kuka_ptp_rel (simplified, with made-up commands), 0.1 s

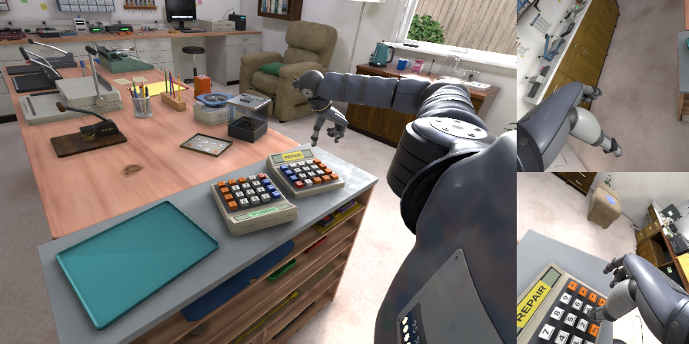R joints 91 114 -95 96 59 -108 124, 167 -721 137, 0 0 -100, -83 -56 0, 50, tips 15 2 124, 15 91 125, 7 44 74, -10 40 66, -22 39 59. L joints 87 51 -61 120 68 -99 61, 503 196 295, 0 0 -100, -100 0 0, 96, tips 15 12 123, 21 -106 124, 4 -106 125, -13 -107 122, -28 -104 102. Torso joints 619. Base. Camera 255 123 534, 13 -83 -55, -98 -19 6

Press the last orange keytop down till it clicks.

R: PTP_REL {A1 -2.72, A2 0.13, A3 3.66, A4 2.60, A5 1.96, A6 -1.84, A7 1.57}
R: GRIP(50.7)
L: PTP_REL {A1 -0.02, A2 0.01, A3 -0.01, A4 0.09, A5 -0.03, A6 -0.01, A7 0.07}
